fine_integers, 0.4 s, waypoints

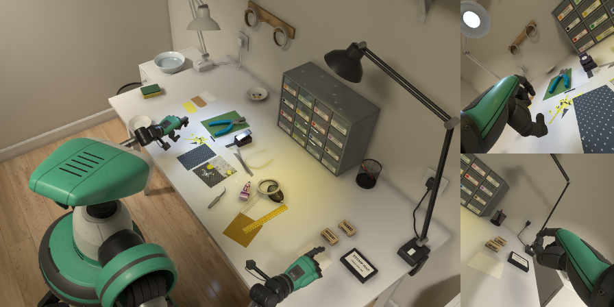R 546 -350 151, 67 -1 -75, 75 1 67, 0, tips 32 78 94, 29 110 122, 5 40 64, -10 37 59, -22 37 54. L 554 480 83, 55 16 -82, -80 -20 -57, 26, tips 16 -18 107, 16 -75 108, 6 -44 74, -10 -40 66, -22 -39 60. Camera -10 -714 1280, 39 58 -72, 83 -56 0
54602,-35042,15125,17852,18019,6743,0,3245,7784,9390,2889,10991,12152,520,4004,6391,-995,3742,5894,-2207,3746,5438,55420,47981,8349,-20634,15992,-4815,2589,1584,-1832,10701,1625,-7488,10770,623,-4356,7443,-1030,-4006,6609,-2165,-3930,5961

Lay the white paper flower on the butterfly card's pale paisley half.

54600,-35039,15124,17856,18014,6739,0,3252,7777,9387,2883,10987,12155,518,4006,6382,-993,3690,5952,-2184,3721,5431,55567,61605,6805,-25497,16141,-2045,2583,1587,-1824,10702,1611,-7497,10773,624,-4374,7506,-1038,-4006,6597,-2142,-3940,5965
